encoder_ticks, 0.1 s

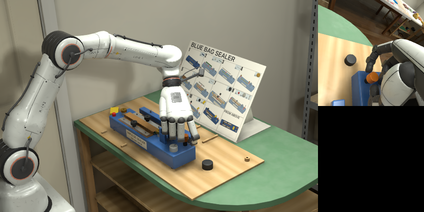R joints -1 29 86 -66 106 95, 608 -122 81, -1 -2 -100, -49 -87 2, 9, tips 10 45 154, 40 87 157, 9 63 102, -14 58 91, -31 57 82. Torso joints 457. Base. Camera -321 -1293 960, 52 73 -44, 80 -60 -5
2039,2381,3021,1302,3249,3127,9,10,45,154,40,87,157,9,63,102,-14,58,91,-31,57,82,457,0,0,2048

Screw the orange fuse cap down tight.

2039,2381,3021,1302,3250,3127,0,11,52,154,39,81,155,9,63,102,-14,58,91,-30,57,82,457,0,0,2048
